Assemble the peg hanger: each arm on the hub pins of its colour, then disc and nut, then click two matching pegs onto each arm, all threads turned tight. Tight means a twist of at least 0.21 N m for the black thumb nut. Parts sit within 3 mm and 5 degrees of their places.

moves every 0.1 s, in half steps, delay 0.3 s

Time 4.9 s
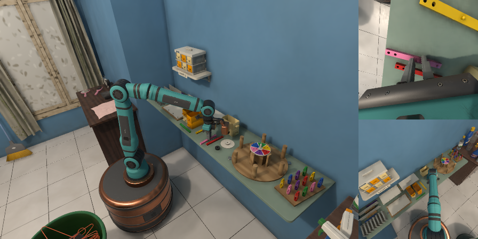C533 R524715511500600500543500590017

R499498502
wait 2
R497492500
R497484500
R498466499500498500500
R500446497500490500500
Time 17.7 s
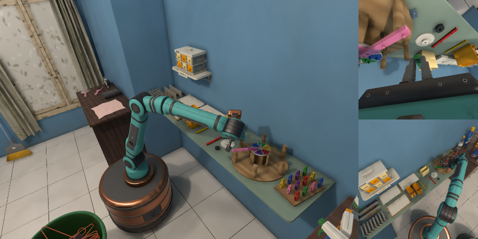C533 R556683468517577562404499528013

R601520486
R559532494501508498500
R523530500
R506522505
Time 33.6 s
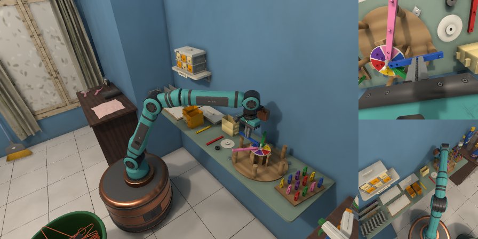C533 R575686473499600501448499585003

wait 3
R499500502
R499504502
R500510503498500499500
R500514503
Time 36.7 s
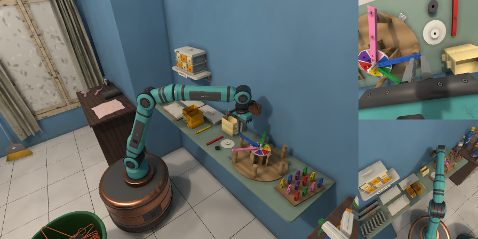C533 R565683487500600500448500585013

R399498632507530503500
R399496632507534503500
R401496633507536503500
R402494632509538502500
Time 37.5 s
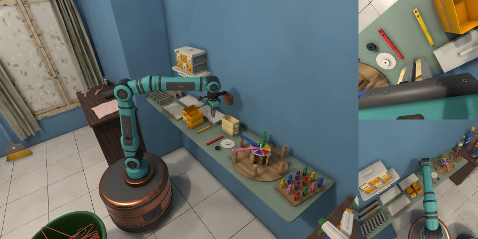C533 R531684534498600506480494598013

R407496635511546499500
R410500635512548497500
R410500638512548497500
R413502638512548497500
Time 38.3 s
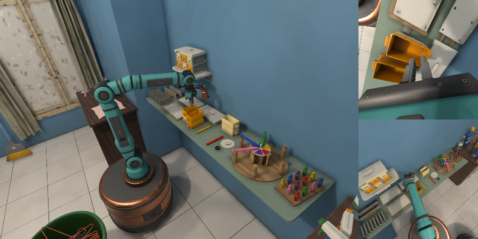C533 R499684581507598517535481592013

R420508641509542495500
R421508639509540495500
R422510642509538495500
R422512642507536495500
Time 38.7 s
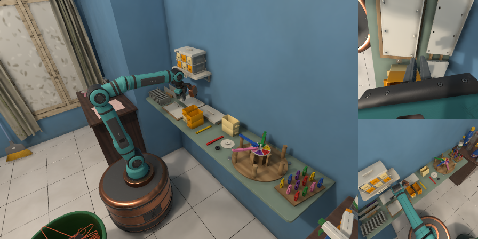C533 R485686605515597519558476578010

R422512642507532495500
R422512642505528497500
R422510642505524497500
R425512645504516498500
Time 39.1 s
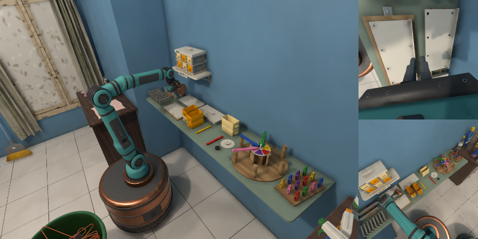C533 R471688630523596518573471561010

R429512649
R441514653
R456514657
R480512656
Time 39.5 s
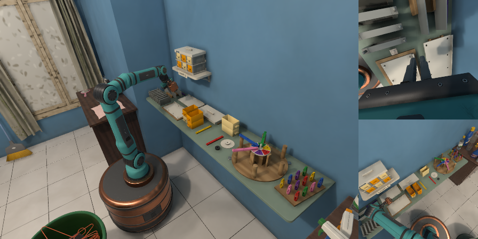C533 R458690654527595517580468550010

R505512650
R533510632
R552508608
R559506583
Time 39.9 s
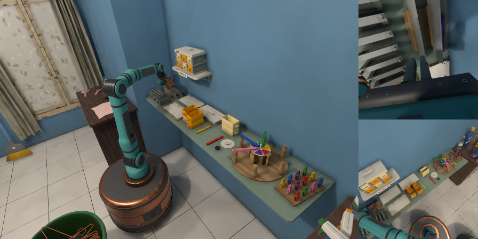C533 R451693681527595516581468550010

R557506563501500498500
R552512547
R546520535
R545530518
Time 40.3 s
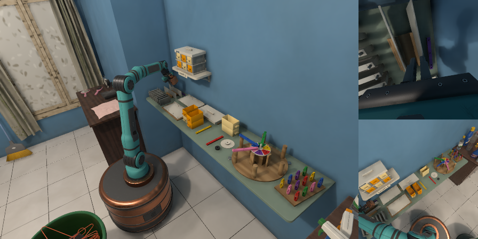C533 R460695700527595517581468550010

R539536506
R532536492
R522530489
R513522487
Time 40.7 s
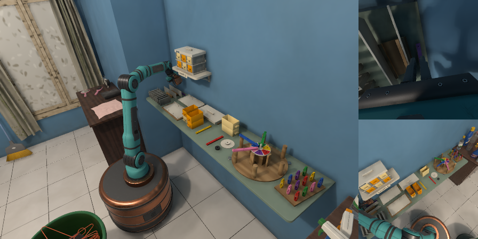C533 R468699706527595517580468550010

R508514491
R502506494
R500500497
hold
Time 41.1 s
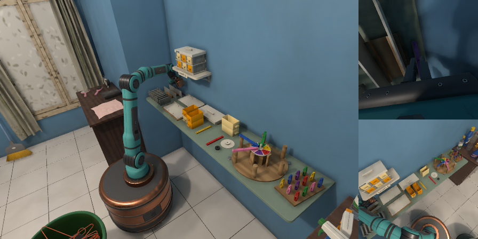C533 R472705704527595517580468550010

hold
hold
hold
R498496496
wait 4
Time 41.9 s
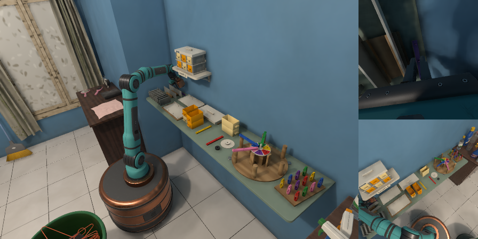C533 R473706704528595517580468550010

R499500494
R503504490
R511512483500502500500
R513518480499502502500
R515524481
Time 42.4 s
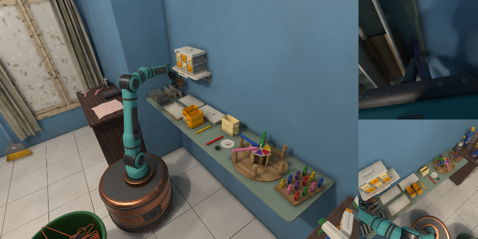C533 R473706703528595517580468550010

R514524486
R511522493
R508520496
R503516500
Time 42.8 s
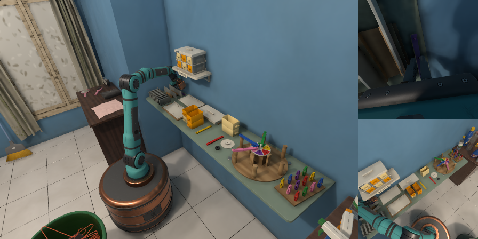C533 R476710700527595516581469549010

R501510498
hold
hold
R498498499500500500489
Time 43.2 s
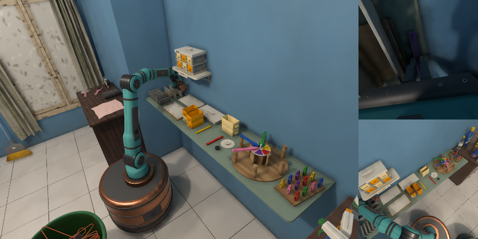C533 R477714700527595516581469549010

hold
hold
hold
hold
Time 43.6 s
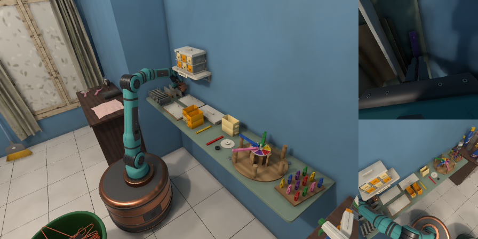C533 R477714700527595516581468549004

hold
R496496499
R496492499
R493480499
R490468500
R485462503
R484464507
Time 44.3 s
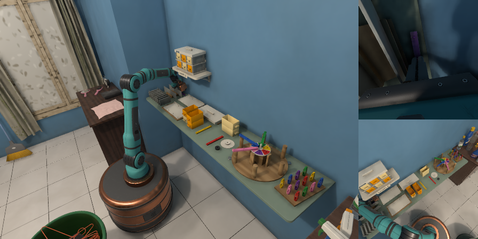C533 R477713700527595516581469549003

R485470509
R491478505
R493488502
hold
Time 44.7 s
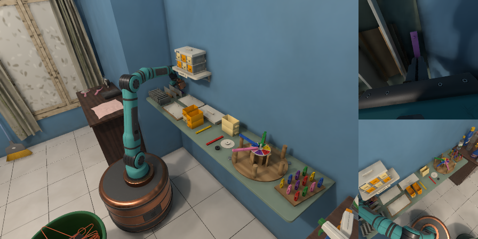C533 R475708701527595516581469549003

hold
hold
R497494500
R495488503
R488480508
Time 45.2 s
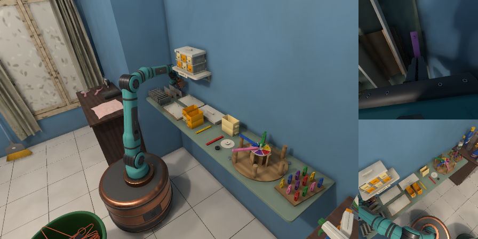C533 R474706702527595516581469549003

R484470513
R478462518
R474456520
R466452517
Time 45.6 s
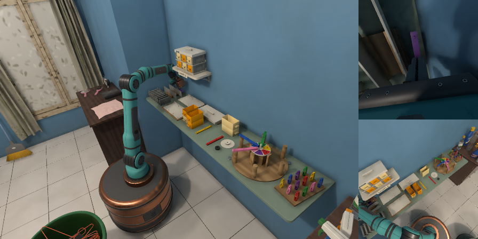C533 R473704703527595516581469549003

R461450507
R453456488
R447464467
R441476442
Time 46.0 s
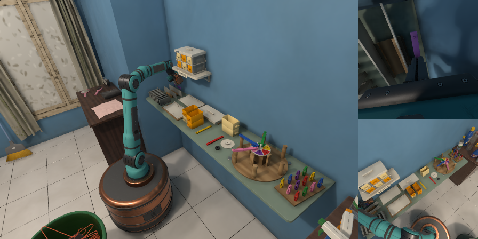C533 R469697706527595516581469549003

R439486423
R438490399
R444490378
R462488359
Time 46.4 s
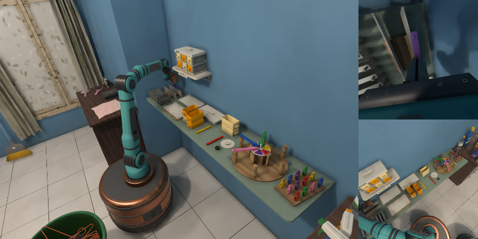C533 R460692700527595516581468549003

R487486346
R513484344
R533482344499496502500
R547482348499488502500
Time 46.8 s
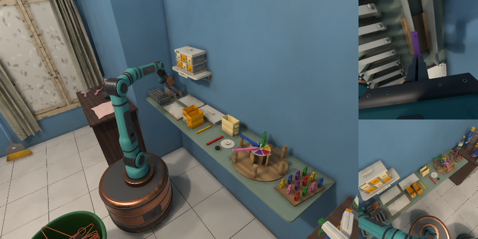C533 R451690679527595517581468549003

R556482350497480500500
R564482354496474502500
R567482356496470502500
R568482357495466503500
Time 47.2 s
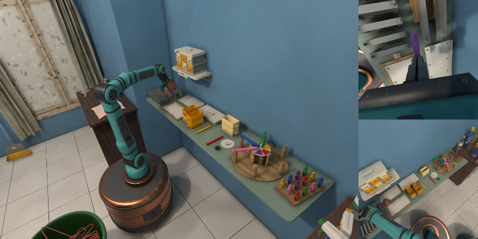C533 R457688652525595518579469553003

R570480356496462502500
R570480356495458503500
R571480357495456503500
R571482357493454502500
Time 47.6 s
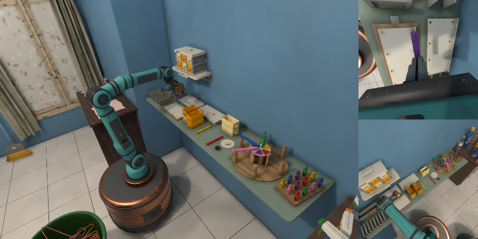C533 R469685626520596520568472567003

R571482357493454502500
R572482355493452502500
R572482355492450501500
R572484355492446501500
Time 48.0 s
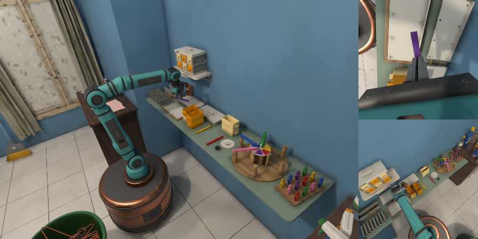C533 R481682602512597522548475584003

R572484355490446502500
R575484355490446502500
R576484354490446500500
R576484354490444500500
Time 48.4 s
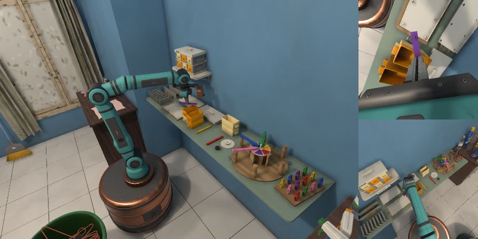C533 R494680576504598521521479595003

R575484355491444498500
R578486355490446500500
R578486355491446498500
R579486353491446498500
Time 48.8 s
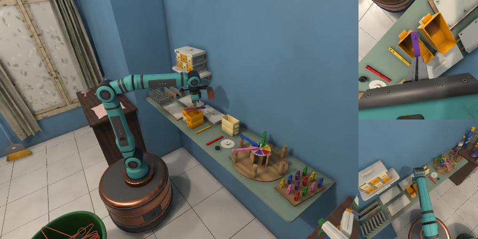C533 R507677551497599516489483598003

R579484353493446497500
R579486353493448497500
R581488355493450497500
R581494355491452495500
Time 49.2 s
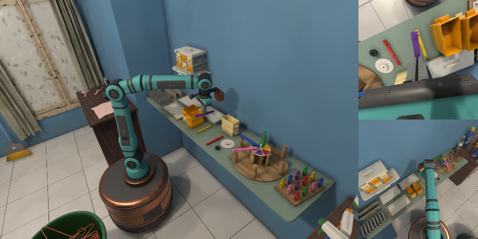C533 R520675526494599511458488590003

R581498355491454495500
R581502355494456495500
R581504355495458496500
R582510356495462496500
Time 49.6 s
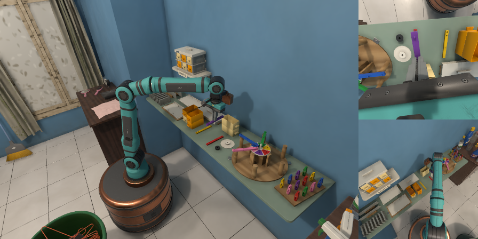C533 R534673501494600505433492574003

R581516357495464496500
R579522361497468495500
R577526362497472495500
R574530367497480497500
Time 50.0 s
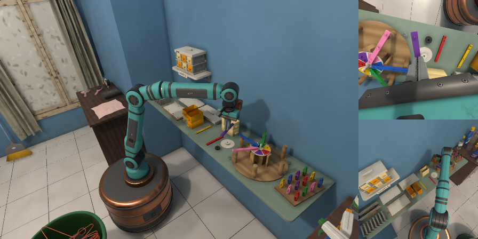C533 R548675476496600501416496555003

R569532376497488497500
R555530403
R537520432
R519510464
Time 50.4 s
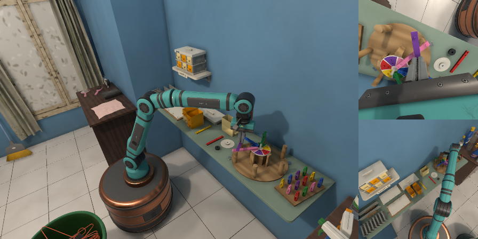C533 R562679452498600500409498541003

R511504480
hold
hold
hold
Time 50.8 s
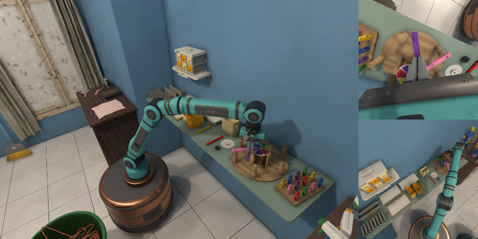C533 R568684440498600499408499540003

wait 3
R499498504
hold
hold
R499496504
hold
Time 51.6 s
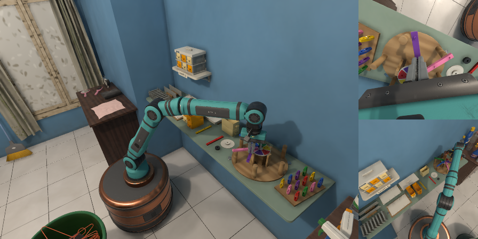C533 R569684439498600499408499540003

hold
R504498498
R512500494
R526502487500498500500
R534504483
R534506483500496500500
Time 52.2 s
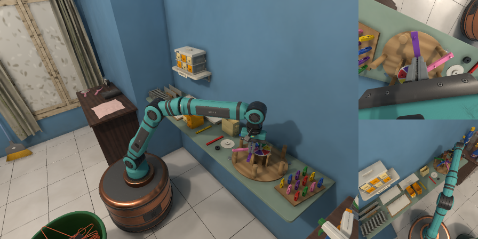C533 R570684439498600499408499540003

R526510487
R513514493
R505516497
R500520500
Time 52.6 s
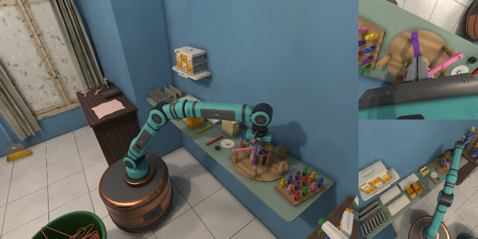C533 R575685436498600499408499538003

R499518502
R499514504
R499510504
hold
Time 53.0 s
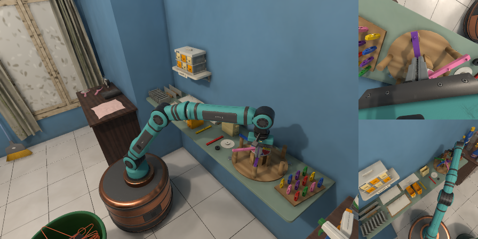C533 R577689435498600499408499538003

R499502502
hold
hold
R499502502500500500511
